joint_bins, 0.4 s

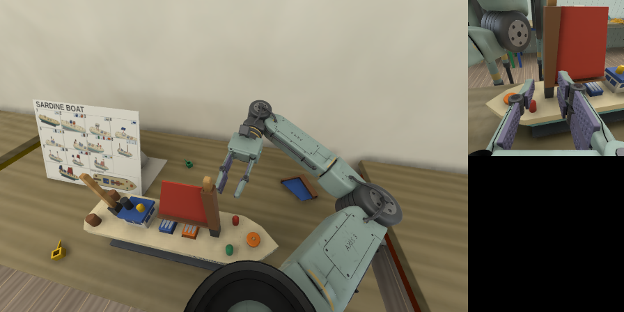R joints 48 82 -77 108 -16 114 -81, 470 79 991, -94 16 -29, 17 99 0, 35. Torso joints 599. Base. Head 12 44. Camera 236 17 1333, 70 15 -70, 21 -98 0

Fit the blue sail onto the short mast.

187 130 136 130 98 102 137 75 128 128 128 128 128 128
